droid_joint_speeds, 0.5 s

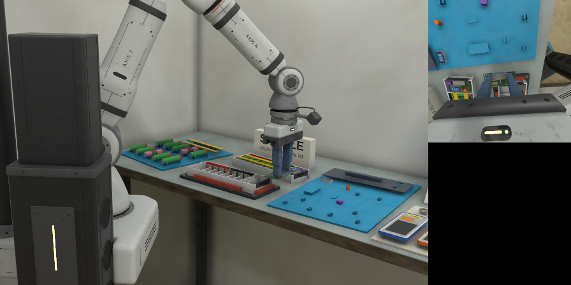R joints 74 18 117 0 45 51, 188 -431 883, 0 0 -100, -82 57 0, 33. Torso joints 400. Camera -1035 -352 1257, 97 7 -25, 8 -100 1

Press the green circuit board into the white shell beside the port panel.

[-0.10, -0.19, 0.29, -0.01, -0.10, 0.15, 0.91, 0.000]
